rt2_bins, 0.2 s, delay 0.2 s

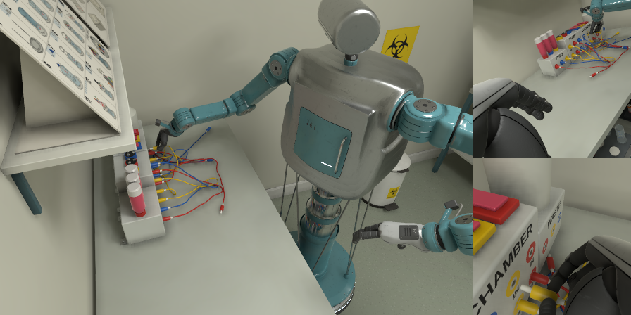R 428 -573 94, 56 -7 -83, -41 -89 -21, 2, tips 18 34 106, 19 57 108, 7 45 62. L 292 327 250, -18 -34 -92, -64 75 -15, 96, tips 15 12 123, 21 -106 124, 4 -106 125. Base. Camera 923 486 978, -51 -58 -64, -75 66 0

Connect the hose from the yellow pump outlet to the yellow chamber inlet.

0 129 128 128 130 129 128 254 128 129 127 128 128 128 128 128 128 128 128 128 128 128 128 0 128 128 128 128 128 128 128 128 128 128 128 128
